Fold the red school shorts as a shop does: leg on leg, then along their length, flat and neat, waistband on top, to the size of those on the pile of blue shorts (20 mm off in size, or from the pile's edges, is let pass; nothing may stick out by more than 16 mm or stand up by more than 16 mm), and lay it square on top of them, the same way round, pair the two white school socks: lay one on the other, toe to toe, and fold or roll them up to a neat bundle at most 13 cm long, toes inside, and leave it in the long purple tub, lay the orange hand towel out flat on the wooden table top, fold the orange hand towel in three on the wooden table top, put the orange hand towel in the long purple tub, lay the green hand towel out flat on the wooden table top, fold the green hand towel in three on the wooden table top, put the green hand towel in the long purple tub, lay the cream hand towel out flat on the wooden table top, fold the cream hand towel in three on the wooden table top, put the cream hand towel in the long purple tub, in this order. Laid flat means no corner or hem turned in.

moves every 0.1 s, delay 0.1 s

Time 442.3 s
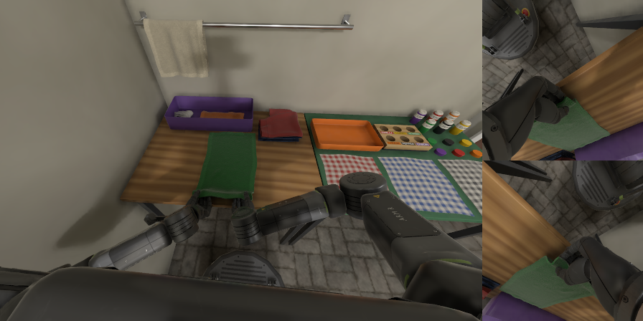C553 R505651322494528596501596472008t515534624i521559625m504556624r487560622l472562610e577596296 L458651324501527596500404527008t515465624i522440625m504444624r487440622l472437610e395616247 E505552

R500500500t500497500i500504500m499513501l501503500 L500500500t500503500i499497500m501486502
R500501498m499515502 L500501499m501486502
R500502496i500499500m499514502 L499502496m500487502
R500503493m499514503 L499503493t500499500i500501500m500488502
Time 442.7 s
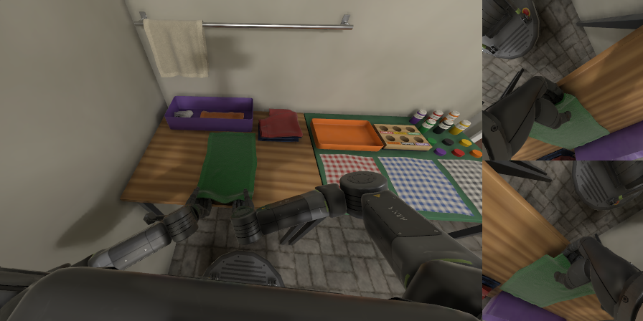C553 R505650322494528596501596472019t515529624i521565625m504560623r487564622l473566609e576596297 L458650324501527596499404527020t515472624i521435625m505439623r487436622l473433610e395616247 E505552

R500503491 L499503491m500488503
R500502489m499513503 L499503490m499489503
R500502489m500512503 L499502489
R499502489m500511503 L499502489m499491503
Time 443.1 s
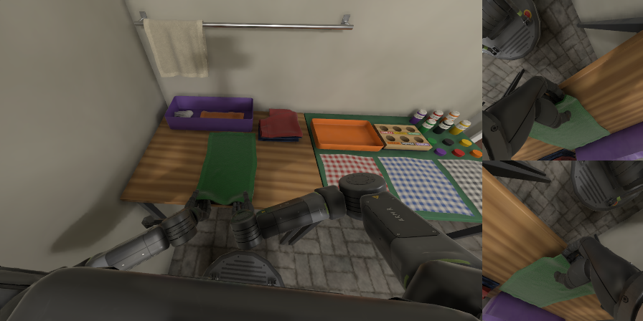C553 R505650318494528596501596472021t515529624i521565625m504565624r487565622l473566609e576597296 L458650321501527596500404527020t515471624i521436625m505435624r487435622l473433610e394615245 E505552

R499501490 L499501490
R499498491m500504502 L500498491m500498501
R499497490m500499501 L500497490m500504499
R500497490m500492499 L500497490m500508498
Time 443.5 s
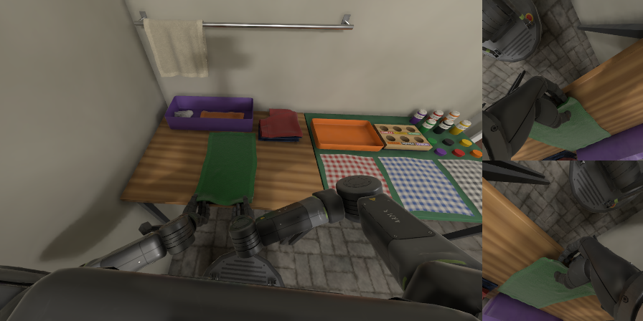C553 R504650314494528596501596472026t515529624i521565625m504575627r487565622l473566609e575598295 L457650316501527596500404527024t515471624i521436625m504427627r487435622l473433610e393614242 E505552

R500497489m500491498 L500496490m500507498
R500497490 L500496490m500505499
R500498494 L500498493
hold
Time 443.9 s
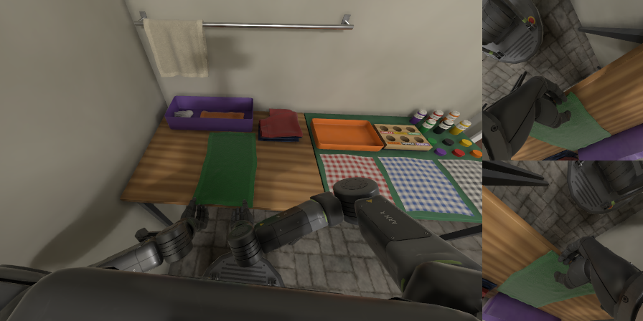C553 R504649309494528596502596472021t515529624i521565625m504566626r487565622l473566609e574600294 L457649312501527596500404527020t515471624i521436625m504435625r487435622l473433610e392613240 E505552

R501499500
hold
hold
R501494502501501500500t500494500i500506500m500506500r500507500l500507500 L501494502500499500500t500506500i500494500m500494500r500493500l500493500e503502498
R501489503502501501500t500488500i500512500m500511500r500510500l500511500 L501488503501498499500t500512500i500488500m500488500r500490500l500489500
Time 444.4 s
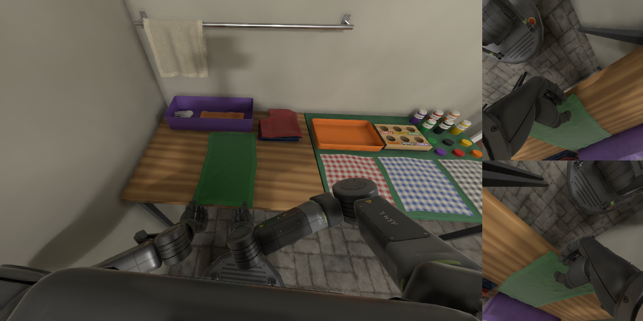C553 R504649309494528596502596472021t515529624i521565625m504565625r487565622l473567609e573600294 L457649311501527596500404527020t515471624i521435625m504436625r487435622l473433610e392613239 E505552

R501485504502501502500t500485500i500515500m500514500r501511500l500514500 L501485504502498499500t500515500i500485500m500485500r500489500l500487500
R501485505502502502500i500510500r500511500l500510500 L502484504502498499500r500489500l500490499
R501484505502503502500r500507500 L502484505502498498500
R501485505502503502500 L502485506502497497500
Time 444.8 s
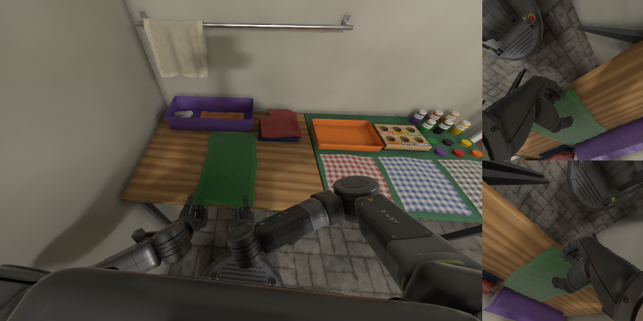C553 R504643310495525597499597475049t515515624i521579625m503579625r488577622l473581610e574598295 L457644312499525597498403525048t515485624i521421625m504421625r487423622l473420610e393614240 E505552

R501488507502504503500 L501487507502496497500l500499500
R501490508501504504500 L502490508502496497500
R501492509501505504500 L503492509501496496500
R501494510501506505500 L503493511501495495500
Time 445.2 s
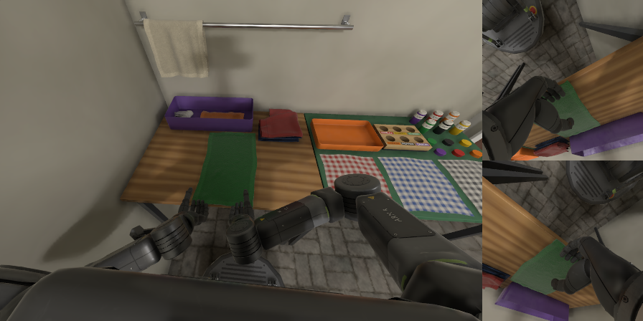C553 R504638313500523597494597477052t515513624i521580625m503580625r487581622l473582610e574597296 L457638315495523597493403522052t515487624i521420625m504420625r487419622l473417609e394615241 E505552

R501495512500507506500 L503494513501493494500
R502495513500508507500 L503495514501492494500
R502494515500509508500 L503495516500492493500
R502495517500510509500 L504494518500491491500
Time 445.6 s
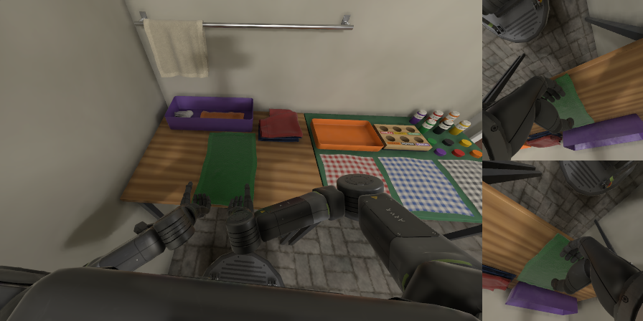C553 R505636318509523597482596479052t515513624i521580625m503580625r487581622l473582610e575597296 L458636321487522597481404520052t515487624i521420625m504420625r487419622l473417609e400619244 E505552

R502495518500511510500 L504494520501491490500
R502495519500512512500e504499499 L504495521501490489500
R502495520500513513500 L504495522500489488500
R502495521500514513500 L505495523500488487500
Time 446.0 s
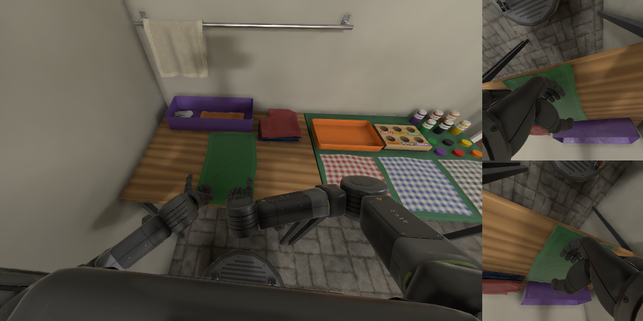C553 R505634324519525595467593483052t515513624i521580625m503580625r487581622l473582610e576598295 L458634328479524595467407516052t515487624i521420625m504420625r487419622l473417609e404621247 E505552

R503496521500514513500 L505496523500488487500e522511510
R503496521500514513500 L504496522499488487500e522510510
R502496520500514513500 L504496522499488487500e522508511
R502496520499514513500 L503495522499488487500e521506511
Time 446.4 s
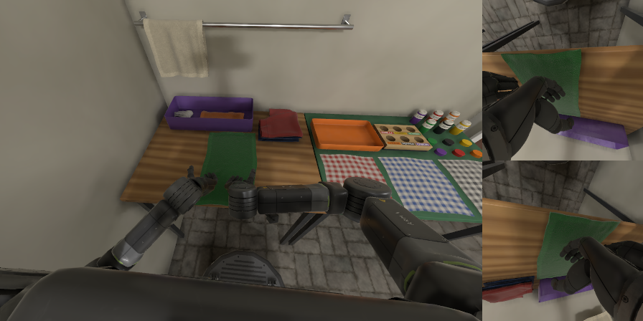C553 R507633333533530590448585491052t515513624i521580625m503580625r487581622l473582610e577599294 L460633337468530590448415509052t515487624i521420625m504420625r487419622l473417609e413625251 E505552

R502497518499514513500 L503497520499489487500
R502497518499514513500 L503497519499488487500
R502498518499514513500 L504497518499488487500
R502498517499513513500 L504497517499488488500
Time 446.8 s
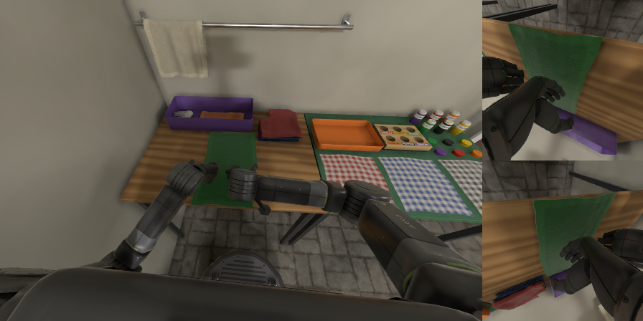C553 R508632341546539580431572504052t515513624i521580625m503580625r487581622l473582610e576601292 L460632346458539582430428499052t515487624i521420625m504420625r487419622l473417609e424628257 E505552

R502498516500514513500 L503498517498488488500
R502498515500514513500 L502498516498488487500
R501498515499514513500 L502498515498488487500e512500512
R502498514498514513500 L502498514498488487500e504497514
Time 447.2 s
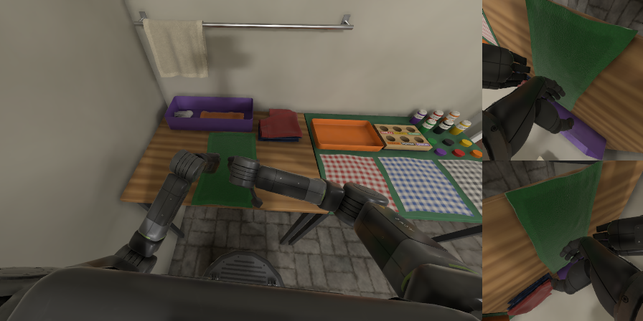C553 R509632347552548571422560517052t515513624i521580625m503580625r487581622l473582610e575602291 L461632352453548574421440489052t515487624i521420625m504420625r487419622l473417609e429629261 E505552

R502498513499514513500 L502498514498488488500e499495516
R502498513499514513500 L502498514498488488500e499495516
R502499513499514513500 L502498514498488487500e504496513
R503499513498514513500 L502499513497488487500e504496512
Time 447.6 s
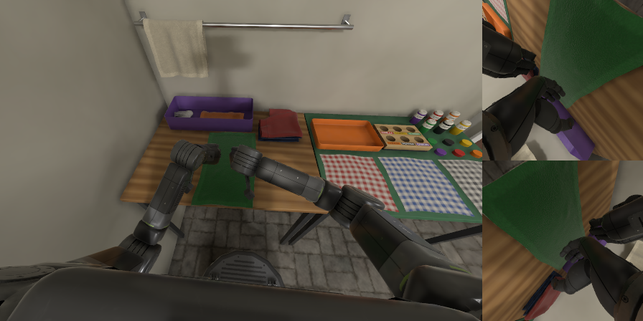C553 R509632353555561557417543534052t515513624i521580625m503580625r487581622l473582610e572605290 L462632358451561562414456474052t515487624i521420625m504420625r487419622l473417609e431627268 E505552

R503499512498514513500 L502499512497488487500e501495513
R503499512498514512500 L501499512497488488500e497494514
R502499512499514512500 L500499512497487488500e497494513
R502499511499514513500 L501498512497487488500e503495511
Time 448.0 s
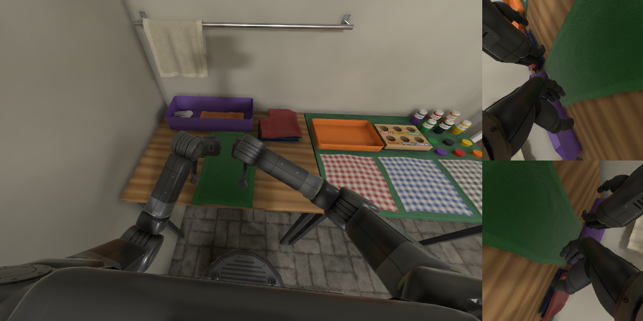C553 R510632357554571545418531548052t515513624i521580625m503580625r487581622l473582610e570606289 L462632363452571552413469462052t515487624i521420625m504420625r487419622l473417609e431625272 E505552

R503499511499514513500 L501499511497487488500e503496510
R504499511498514512500 L502499511497488487500e501495511
R503500511498515512500 L501499511496487488500e503496510
R502500511498515513500 L500499511496487488500e503495510
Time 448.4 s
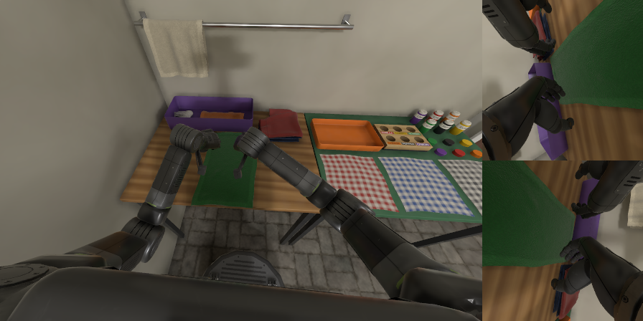C553 R511633362547582531426517565052t515513624i521580625m503580625r487581622l473582610e567607288 L463633368458582538418483446052t515487624i521420625m504420625r487419622l473417609e432622278 E505552

R502499511499514512500 L501500510496487488500e499494510
R504500511499514512500 L500500510497486489500e495493510
R503500511499514512500 L500500510497486489500e496494509
R503501511498514511500 L500500510497487489500e501495508
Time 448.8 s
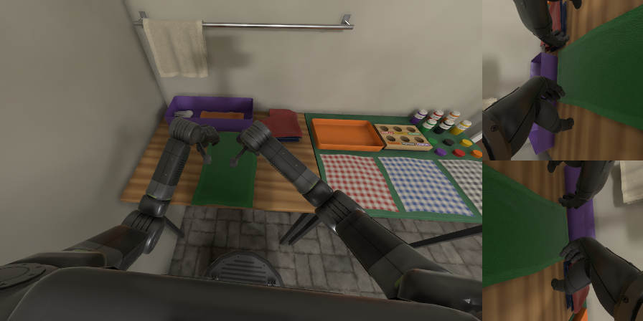C553 R512634366539590522438508578052t515513624i521580625m503580625r487581622l473582610e565608288 L463634371465590527426492433052t515487624i521420625m504420625r487419622l473417609e432621281 E505552

R503502511498513510500 L500502510497487489500e501496507
R503503511498513511500 L501503510497487490500e499496507
R503506510499512511500 L500506509497487490500e502497505
R503508509499512510500 L500507508497488490500e506499503
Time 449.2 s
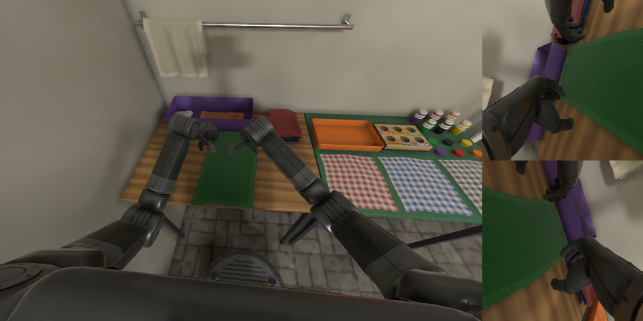C553 R512635372525596511455501589052t515513624i521580625m503580625r487581622l473582610e561609288 L463635376476596516441499419052t515487624i521420625m504420625r487419622l473417609e432618285 E505552

R503509508498512509500 L500508507497488491500e503498503
R502509508498511509500 L501510507497489492500e498497504
R503510509499511509500 L500510507497489492500e499497504
R503511508499511508500 L500511506497490492500e499498503
